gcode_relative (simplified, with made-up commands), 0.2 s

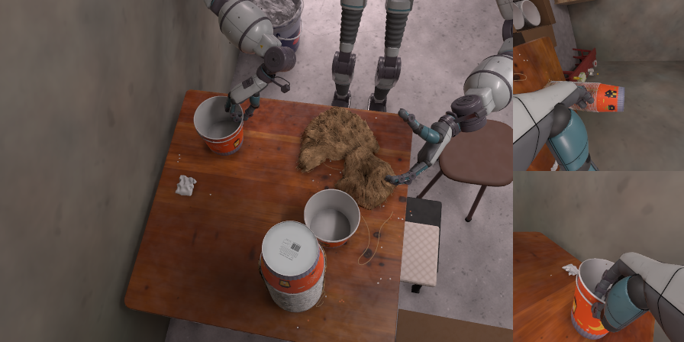R 597 -402 154, 28 -10 -95, 36 -91 21, 0, tips 23 52 149, 30 71 151, 6 68 146. L 774 92 418, 19 -91 36, -88 0 48, 119, tips 21 31 142, 30 -147 143, 6 -148 143. Camera 1406 -39 1619, -38 -17 -91, -20 98 -10

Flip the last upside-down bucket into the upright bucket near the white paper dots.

T1 G91 G1 X0.0 Y0.0 Z0.0 A0.0 B0.0 C0.0 S10.4
T1 M100 (thumb) 0.9 -5.5 2.9
T1 M100 (middle) 1.0 0.0 0.0
